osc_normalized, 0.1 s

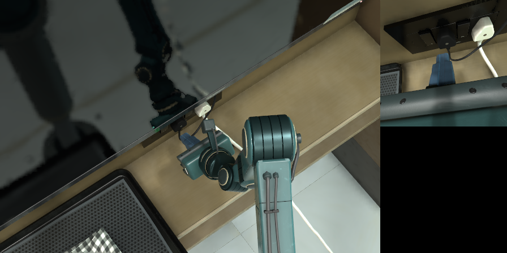R 481 244 811, 57 56 -61, 70 -71 0, 0. Camera -93 114 2117, 42 9 -90, 17 -98 -2

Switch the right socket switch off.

[0.086, -0.037, 0.010, 0.000, 0.000, 0.000, 1.00]
